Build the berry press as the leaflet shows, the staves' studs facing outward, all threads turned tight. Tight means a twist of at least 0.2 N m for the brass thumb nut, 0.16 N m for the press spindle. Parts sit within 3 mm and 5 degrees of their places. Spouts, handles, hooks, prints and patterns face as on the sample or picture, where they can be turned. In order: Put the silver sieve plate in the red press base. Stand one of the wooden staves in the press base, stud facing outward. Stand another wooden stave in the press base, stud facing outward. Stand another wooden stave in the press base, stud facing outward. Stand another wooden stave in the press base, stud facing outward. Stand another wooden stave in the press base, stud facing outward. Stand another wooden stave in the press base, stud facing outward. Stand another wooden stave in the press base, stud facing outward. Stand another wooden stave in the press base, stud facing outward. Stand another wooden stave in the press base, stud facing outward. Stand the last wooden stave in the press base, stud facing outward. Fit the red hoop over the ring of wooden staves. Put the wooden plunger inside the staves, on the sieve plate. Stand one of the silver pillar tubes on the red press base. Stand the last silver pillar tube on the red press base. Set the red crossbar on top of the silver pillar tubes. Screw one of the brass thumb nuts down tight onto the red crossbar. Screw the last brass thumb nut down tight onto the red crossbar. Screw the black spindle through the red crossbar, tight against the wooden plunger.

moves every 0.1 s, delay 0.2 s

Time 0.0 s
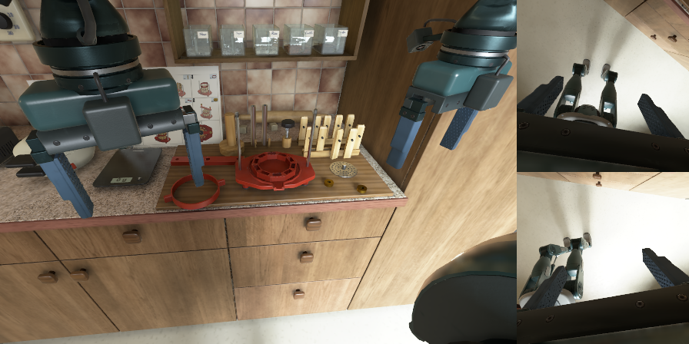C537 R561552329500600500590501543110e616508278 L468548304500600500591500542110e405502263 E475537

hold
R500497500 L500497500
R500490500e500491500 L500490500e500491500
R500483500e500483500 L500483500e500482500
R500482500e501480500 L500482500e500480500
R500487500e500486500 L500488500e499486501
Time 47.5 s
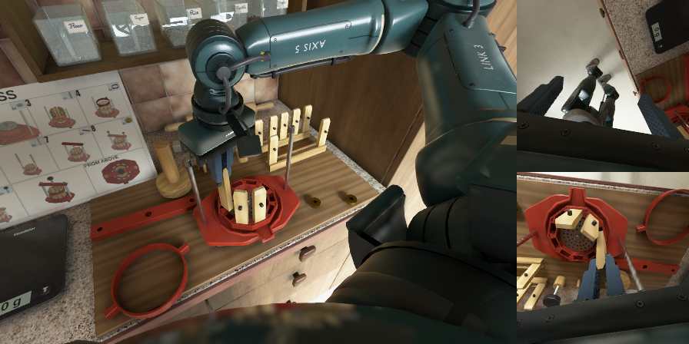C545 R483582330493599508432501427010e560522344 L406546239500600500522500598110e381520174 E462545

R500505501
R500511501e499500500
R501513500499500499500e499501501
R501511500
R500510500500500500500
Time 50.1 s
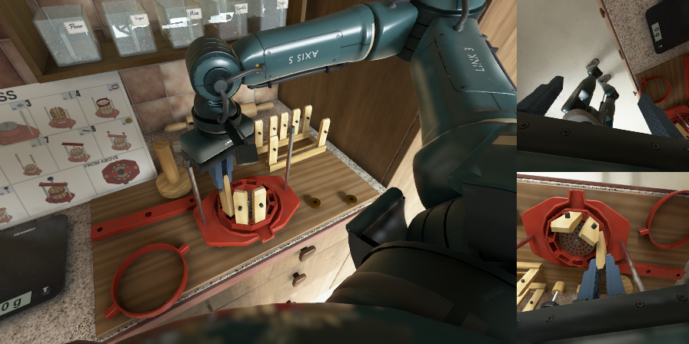C545 R483588330495600506431501428010e558524345 L406546239500600500522500598110e381520174 E462545

hold
R500505500
hold
hold
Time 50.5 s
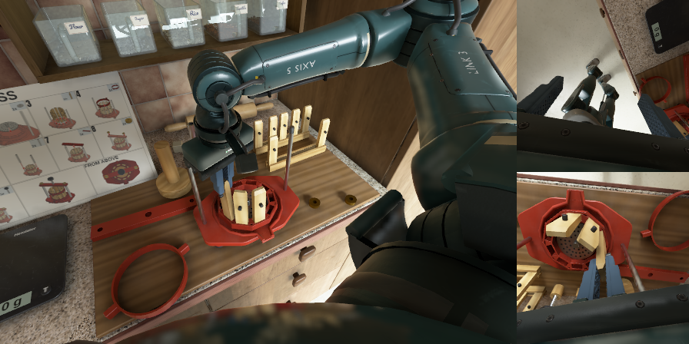C545 R482590330495600506431501427010e558525345 L406546239500600500522500598110e381520174 E462545

R500497500
R500489500e502493498
R500482500e502490497
R500482499
R500489500
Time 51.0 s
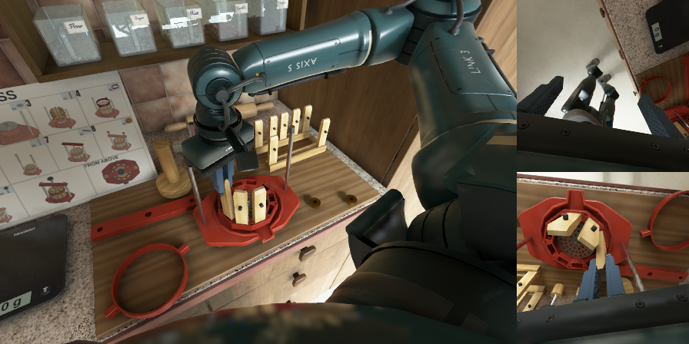C545 R483588330495600506431501427010e559523344 L406546239500600500522500598110e381520174 E462545

hold
hold
hold
R500505499499499499500
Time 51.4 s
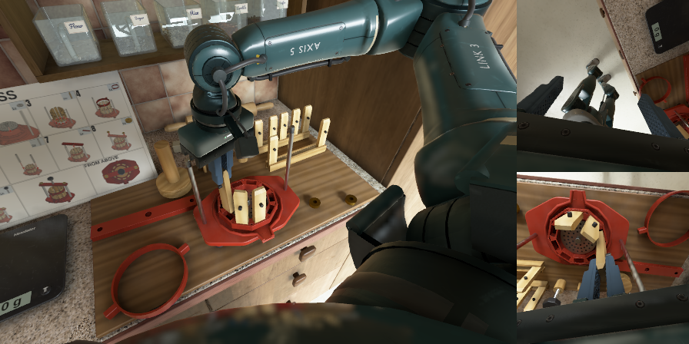C545 R483584330495600506431501427010e559522344 L406546239500600500522500598110e381520174 E462545

R500510500498499498500
R500513500498500498500
R499512500
R500512500
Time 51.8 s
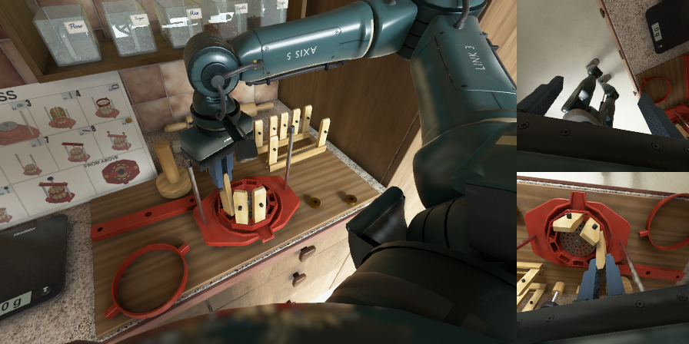C545 R483587330497600504432501427010e558523345 L406546239500600500522500598110e381520174 E462545

R500512501
R500508500
R500505500
hold
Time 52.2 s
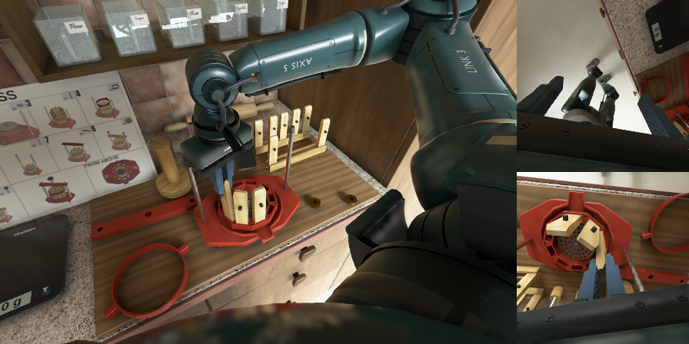C545 R482591330497600504432501427010e557524346 L406546239500600500522500598110e381520174 E462545

hold
R500497500
R500489500
R500483500
R500482500
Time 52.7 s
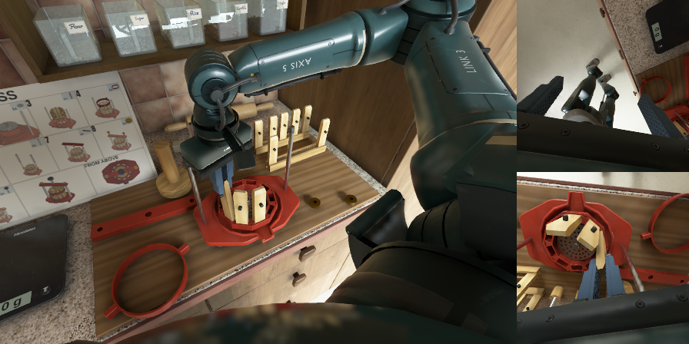C545 R482589330497600504432501427010e557524345 L406546239500600500522500598110e381520174 E462545

R500489500
R500496500
hold
hold
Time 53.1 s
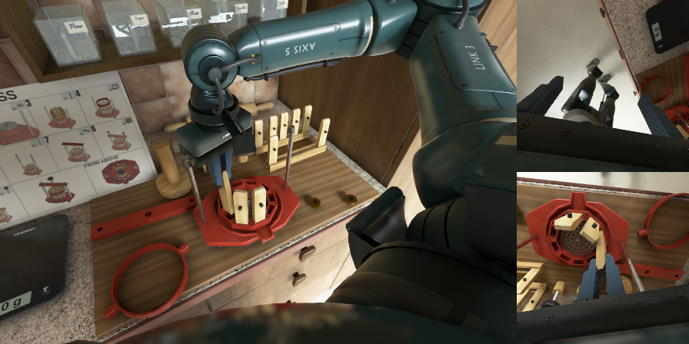C545 R483584330497600504431501427010e558522345 L406546239500600500522500598110e381520174 E462545

R501502500503500502500
R501503499505500505500
R501504499505500506500
R501503499504500505500e509500498
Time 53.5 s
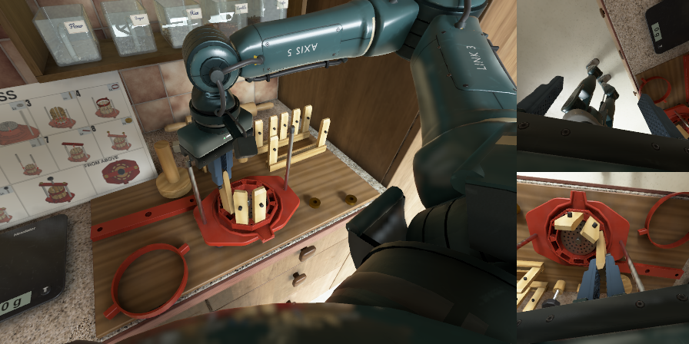C545 R483585330494600508432501427010e559523344 L406546239500600500522500598110e381520174 E462545

hold
R500500500501500501500
hold
hold
